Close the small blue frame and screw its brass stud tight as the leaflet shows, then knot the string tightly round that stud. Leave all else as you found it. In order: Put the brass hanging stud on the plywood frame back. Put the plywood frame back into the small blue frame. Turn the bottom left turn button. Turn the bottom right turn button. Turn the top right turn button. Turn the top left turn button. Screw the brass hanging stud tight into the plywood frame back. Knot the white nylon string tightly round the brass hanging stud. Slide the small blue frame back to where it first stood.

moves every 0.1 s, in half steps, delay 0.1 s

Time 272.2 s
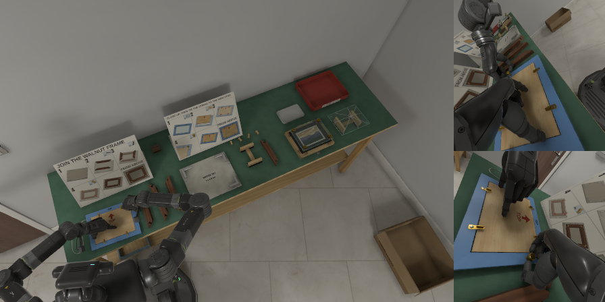C563 R379927371500600500401500515010t517529607i518565608m506544575r490540566l479539559e476855356 L348924340500600500413500451068t516510623i515398625m506456574r490460566l479461560e278862271

hold
Rm501500500
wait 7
R499502501t501502500i500498500
Rt500505500i500495500
R499502501t500505500
R499502501t500500499i501495500
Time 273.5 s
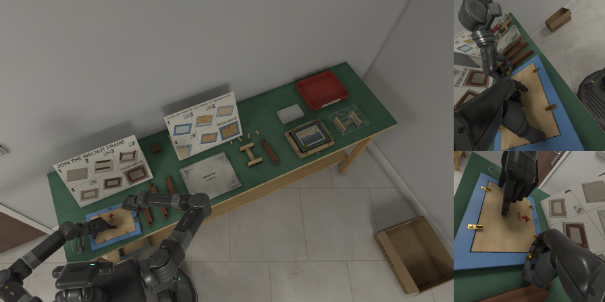C563 R379927372500600500401500515005t517532607i518561608m507544574r490540566l479539559e476856356 L348924340500600500413500451068t516510623i515398625m506456574r490460566l479461560e278862271

Rt500498499i500495500
Rt501502498i501497498
Rt501510495i502492494m500500497r500500498l500500498
Rt502517492i503486491r500500497
Rt502517492i503485491m500500497r500500497l501500497
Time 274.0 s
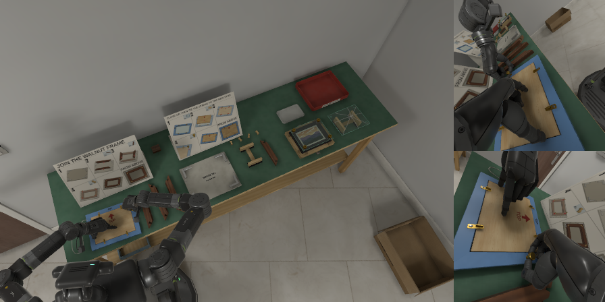C563 R380927372501600500401501515003t518533605i519558607m507544572r490540565l479539558e476856356 L348924340500600500413500451068t516510623i515398625m506456574r490460566l479461560e278862271

Rt501513494i502488493m500500497r500500497
Rt501511495i502490494m500500497r500500497l501501498
Rm500500497r500500497l500500498
Rt501513493i501488492m500500497r500500497l500500498
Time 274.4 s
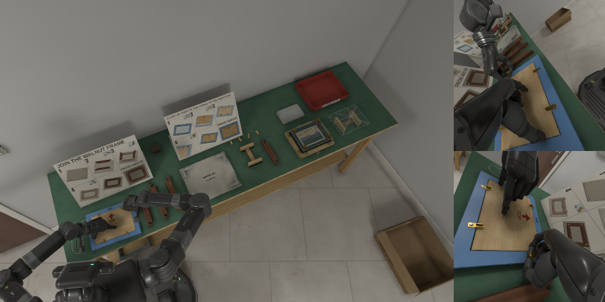C563 R380928372501600500401501515000t519535605i521556607m507544568r490540561l479540555e476856356 L348924340500600500413500451068t516510623i515398625m506456574r490460566l479461560e278862271

Rt501515491i501486491m500500497l500500498
Rt501516491m500500497r500501497l500501498
Rt501511493i502490494l500501498
Rt501509495i502492496m500501498r500501498l500501498
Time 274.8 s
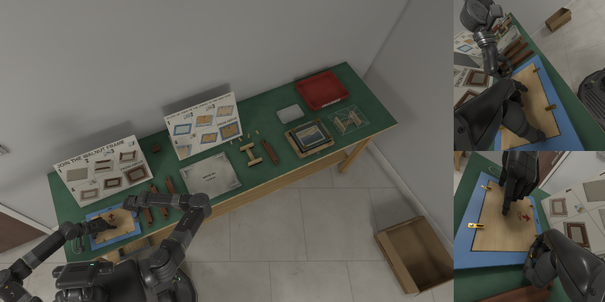C563 R380928372500600500401500515000t518535606i519555606m507544564r490541557l478540552e476856356 L348924340500600500413500451068t516510623i515398625m506456574r490460566l479461560e278862271

Rt501506496i501496498r500501498
R497496500500504500500t500506496l500501499
R496496498499528499500t500509495i500494497r500502499
R496496498499556499500t500507496i500496498
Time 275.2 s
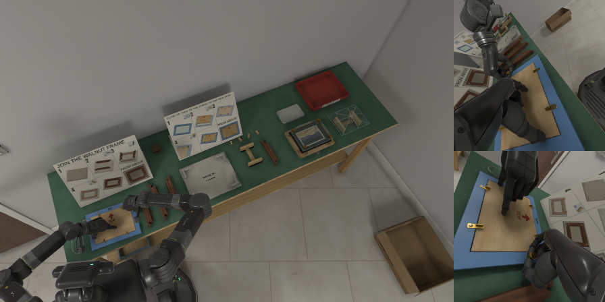C563 R380928372500600500401500517000t518535606i520555607m507545562r490542556l478541551e476856356 L348924340500600500413500451068t516510623i515398625m506456574r490460566l479461560e278862271

R496494498500574500500t501509495i501494497
R497494500503578500500t502511493i501492495
R497494500503580500500t503513492i501491494
R499494501500580500500t503514491i502489493
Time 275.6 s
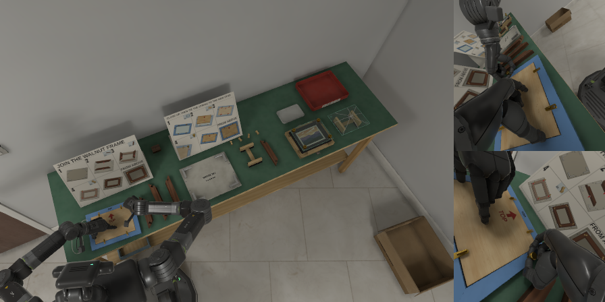C563 R380928371500600500420500560000t517535606i519555607m507545562r490543555l478542551e477863352 L348924340500600500413500451068t516510623i515398625m506456574r490460566l479461560e278862271

R499494501500580500500t504516489i503488492e460546486
R500494500501574499500t504517489i503487492
R500494500501550499500
hold
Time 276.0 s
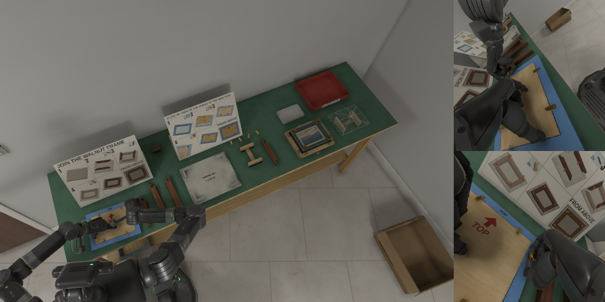C563 R379928371500600500461499592000t515536606i519554607m507545562r490543555l478542551e469875348 L348924340500600500413500451068t516510623i515398625m506456574r490460566l479461560e278862271

R501494501499506499500
hold
hold
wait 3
R501494501499530499500
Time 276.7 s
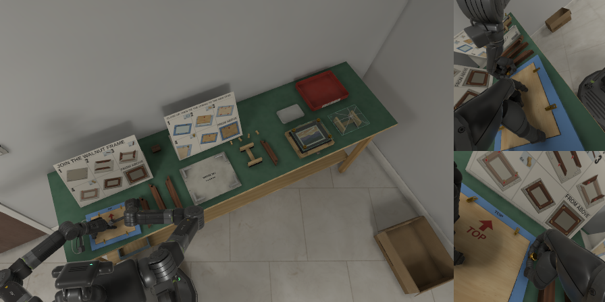C563 R379928371500600500463500593000t515536606i519554607m507545562r490543555l478542551e468875348 L348924340500600500413500451068t516510623i515398625m506456574r490460566l479461560e278862271

R503494500499562499500t507517488i503488493
R501494499499582499500e430540486
R501494499499578499500
R501494499499552499500
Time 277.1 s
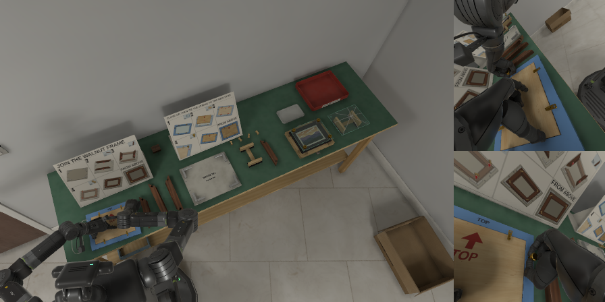C563 R379928371500600500501500600000t516536606i519553607m507545562r490543555l478542551e460880346 L348924340500600500413500451068t516510623i516398625m506456574r490460566l479461560e278862271

R503494500499524499500
Rt500517490i503485491
hold
R503492500t499517490 Li498511502
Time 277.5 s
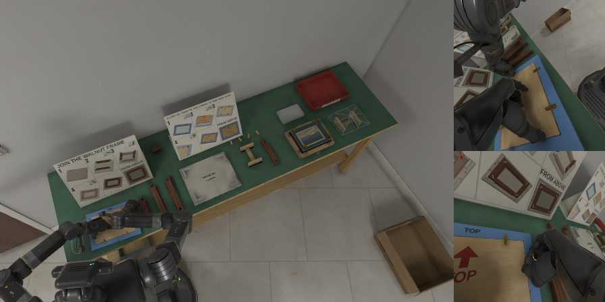C563 R379928371500600500518500598000t521539606i520550606m507545562r490543555l478542551e454883344 L348924340500600500413500451068t516510623i516398625m506456574r490460566l479461560e279862272

Rt500518489i503485490
hold
hold
Rt500519487i503485488
hold
hold
hold
Li497512502
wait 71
R500500500500500500500
hold
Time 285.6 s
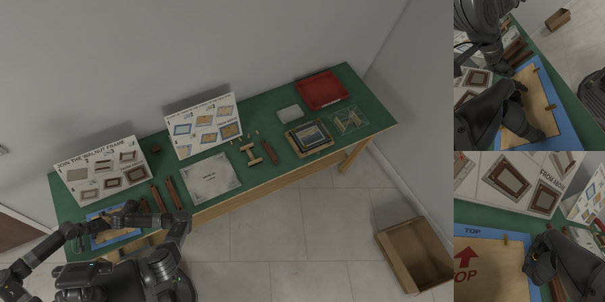C563 R379928371501600500519500598000t520540606i520550607m507545562r490543555l478542551e453883344 L348924340500600500413500451068t516510623i515397624m506456574r490460566l479461560e279862272

hold
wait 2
R499500501500500500500
hold
Rt500518487i503486488
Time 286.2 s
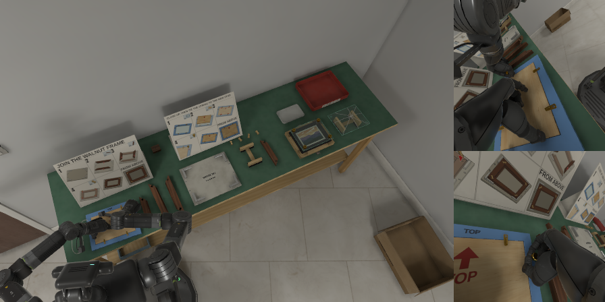C563 R379928371501600501520499598000t520540606i520550607m507545562r490543555l478542551e453884344 L348924340500600500413500451068t515510623i515398624m506456574r490460566l479461560e279862272

Rt500517488i503486489
Rt500515489i503487490m500500501r499500501
Rt499506494i501497495m500499504r500498502l501499502 Li499511502
Rt498492499i499513500m500499507r500498506l501498505
Rt497483501i498519501m499499509l501498507
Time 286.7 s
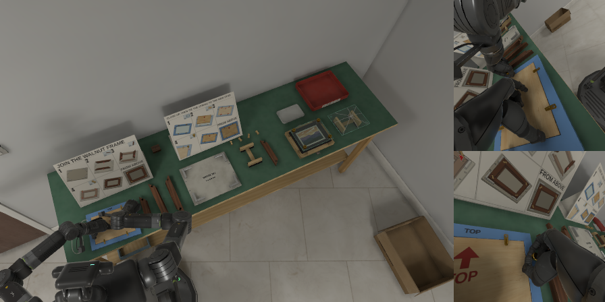C563 R379928371501600501519499598000t520540605i520551606m507544564r490542557l478541552e453884344 L348924340500600500413500451068t515510623i515398624m506456574r490460566l479461560e279862272

Rt497483502i497521501m499499509r500499504
Rt498488502i498512501m500500507r500500502l500500504
Rt499497500i499503501r500500502l500500502
Ri500498500m500501505r500500502
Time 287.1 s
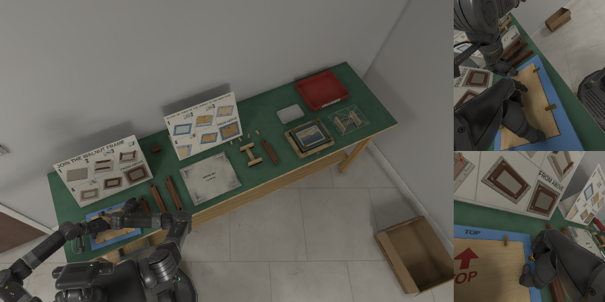C563 R379927371501600501519499598021t517522607i517572608m507543573r490541563l479539559e453883344 L348924340500600500413500451068t515510623i515397624m506456574r490460566l479461560e279862272

Rm500501505r500500502
Rt500501500r500500502
Ri500499500
Rt500501500i500499500m499502504
Rt500501500
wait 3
R501508501
Rm500501503
R501508501497496500500 Li499511503
R503506503497466500500
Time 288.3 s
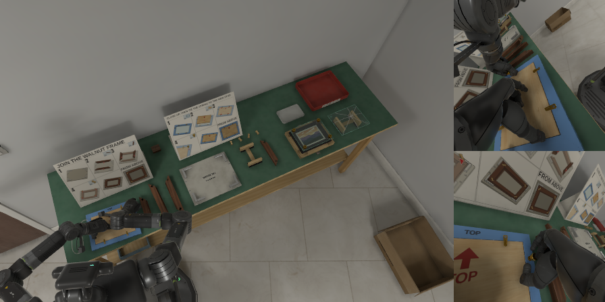C563 R379927371500600501519499598018t517524607i517570608m506543575r490541566l479539559e453883344 L348924340500600500413500451068t515510623i515397624m506456574r490460566l479461560e279862272

R504504504497428500500
R504502504497404500500
R503502503497398500500m500501502e590440524 Li500511502
R500504500499426501500m500501501
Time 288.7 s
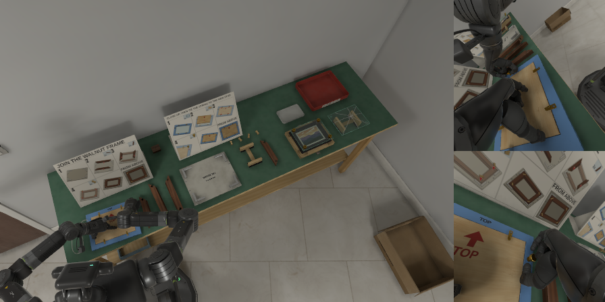C563 R380927371501600500482500598018t517524607i517570608m506544575r490541566l479539559e463878347 L348924340500600500413500451067t515509623i515397625m506456574r490460566l479461560e279862272

R497502500499462501500
Rm500500499
hold
Li499511502
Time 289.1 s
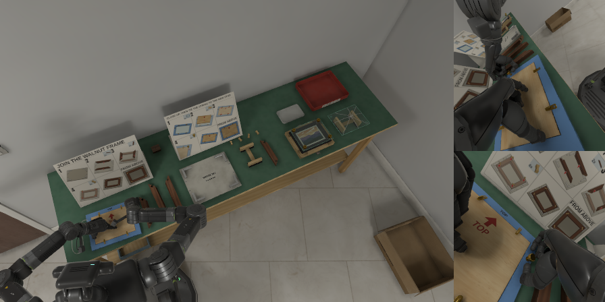C563 R380927372501600500451500587018t517524607i517570608m506544575r490541566l479539559e471872349 L348924340500600500413500451068t516510623i516398625m506456574r490460566l479461560e278862271

hold
R500502500m500499499
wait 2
R497496500 Li498511502
R497488500
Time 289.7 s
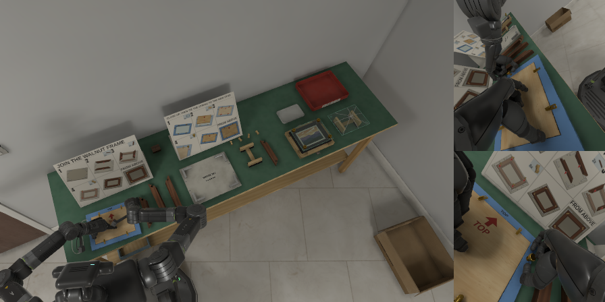C563 R380927371500600500451501587018t517524607i517570608m506543574r490541566l479539559e471872349 L348924340500600500413500451068t516510623i516398624m506456574r490460566l479461560e278862271

R496476501m501500500
R497466503 L490524493
R497462503m500500501 L490514493496500504500
R494462500t500503500i500497500m499500500 L492500491496502504500
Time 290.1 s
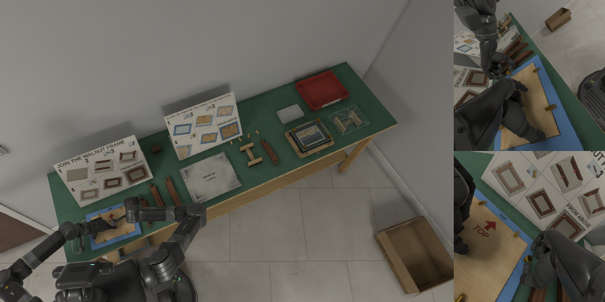C563 R379922371500600500451500587018t517524607i517570608m507543574r490541566l479539559e471871349 L348924340500600500413500451068t515510623i515397624m506456574r490460566l479461560e278862271

R487468498501496501500t500502499i500498499 L493482493497504503500
R479474492506494503500t501507498i501494498m500500497r500500498l500500498 L490462493497504503500t499491503i501513503
R475482488506494503500t500500499i500499500m501500500r500499500l501500500 L480450496497498497500t497485502i501507500
R472488485506492503500t501504499i501495499m500500499r500500499l500500499 L463448496495490491500t497484501i501507499
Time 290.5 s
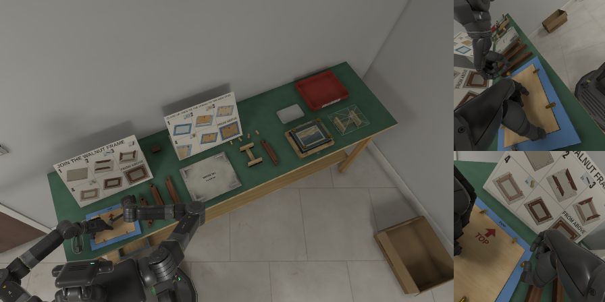C563 R377917371499600502448498586011t517529605i518566606m506543573r490541565l479539558e470870351 L347920339499600498412498453056t517504625i514410627m506456574r490460566l479461560e277860271

R471490486507492505500t500498501i500501501m500500502r500500501l500500501e483502505 L441452497491482484500t499491500i501505499
R470492485507490505500r500500501 L422456498488476481500t499492499i500508499
R470492485507492505500i499503501 L411460498485470478500t500492500i500511500
R470492485505492506500 L409466499485470478500t500491500i500512500
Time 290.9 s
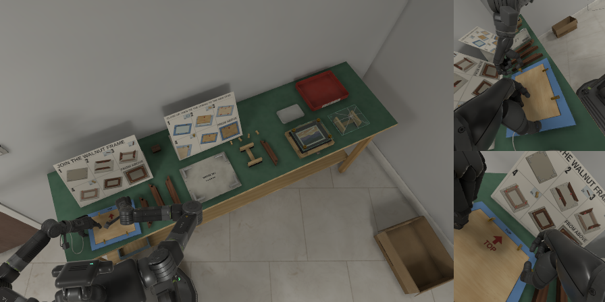C563 R370915368496600506443493582013t517527606i518566607m506543574r490540566l479539559e465871352 L333910339512599492420505440034t515488625i515421625m506456574r490460566l479461560e271855262

R471492486505492506500 L411472503485470478500t500491500i500512500
R471492486507490505500 L410482509484470479500t500491500
R472492487507490505500 L412498516481470479500t500490500i500506500e496496490
R471492486507492505500 L408510522478472479500t500495499i501507499e501500504
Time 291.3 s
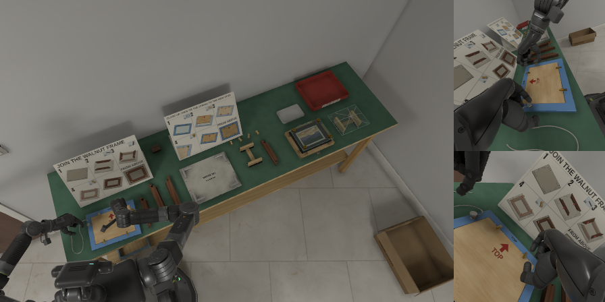C563 R364914366493599509439488579013t517527606i517567607m506543574r490540566l479539559e463872352 L318906340527595486433508426018t515478625i515432625m506457574r490460566l479461560e269853257

R468492486504494504500 L413518526480474481500t501483495i503520494m500500497r500500497l500499498e508506520
R462494486 L411520527480474481500t500497500i500501500m500499500r500500499l500499500
R453496484500504500500 L415520526480474481500t501492498i501505498m500500499r500500499l500500499
R444500481497510497500 L423520522479476484500t499506502i498490503m500500502r500500501l500500501
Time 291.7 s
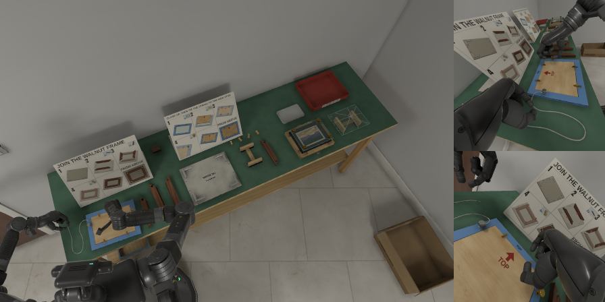C563 R357913364490599511437485576013t517527606i517567607m506543574r490540566l479539559e458874352 L301909345543588479449505414003t515467623i516442624m506456573r490460565l478461559e270854259

R434500479494514497500e411514495 L443514517486482488500t500504501r500500501
R429500479493518495500e403510492 L460510512490486493500m500500501
R427502480493520495500e399508487 L481504506
R429502479493520495500
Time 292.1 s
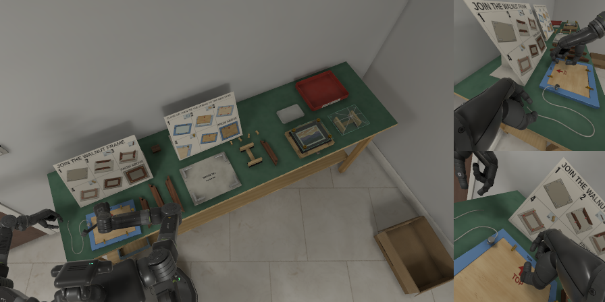C563 R342913360495600508446491584013t517527606i517567607m506543574r490540566l479539559e436877350 L290912348553582477460500409009t515471624i515436626m506456575r490460566l478461559e274856267

R429502479492520497500
R430502480492520497500
R433502480493518495500
R437502482493516495500
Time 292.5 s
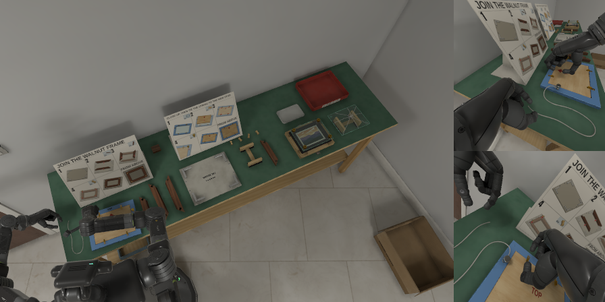C563 R330914356498600503456496590013t517527606i517567607m506543575r490540566l479539559e422878346 L290912348553582477460500409010t515471624i515436626m506456575r490460566l478461560e273856267

R453500484494514497500e436482480
R469500490496510498500e456478494
R487498495
hold
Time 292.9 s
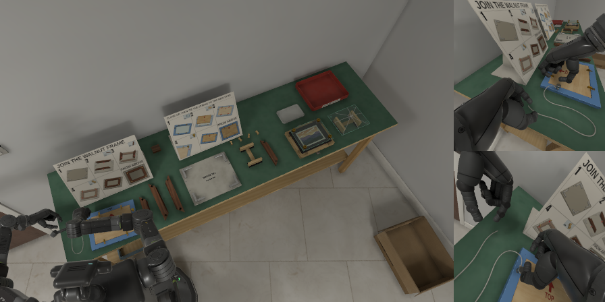C563 R321915354501600499464501593013t517527606i517567607m506543575r490540566l479539559e409874342 L290912348553582477459500409010t515471624i515436626m506456575r490460566l478461560e273856267

hold
hold
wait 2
L501498499
hold
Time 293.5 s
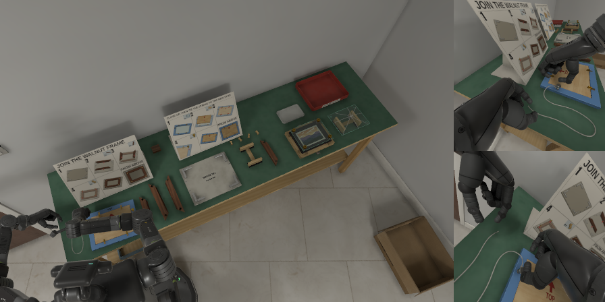C563 R321915354500600499464501593013t517527606i517567607m506543575r490540566l479539559e409874342 L290912348553582477460500409010t515471624i515436626m506456575r490460566l478461560e273856267

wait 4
R504496499 L504496499
hold
R504496499 L504496499
hold
hold
hold
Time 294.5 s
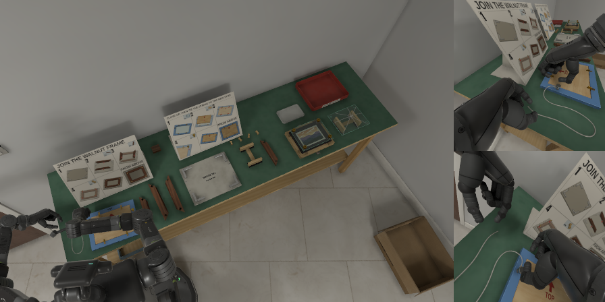C563 R321915354500600499464501593013t517527606i517567607m506543575r490540566l479539559e409874342 L290912348553582477459500409010t515471624i515436626m506456575r490460566l478461560e273856267

R500502500500502500500
R497508503e490488504
R491520508500504500500e487480507
R487526512500506500500e483476508
R487532512500506500500e480480505
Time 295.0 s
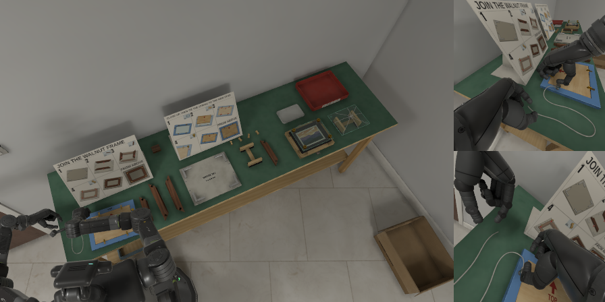C563 R320917355501600499466501594013t517527606i517567607m506543575r490540566l479539559e408873343 L290912348553582477460500409010t515471624i515436626m506456575r490460566l478461560e273856267

R490532509501506501500e481482503
R494530505e484486501
R497528503e490492498
R501528501e493500495
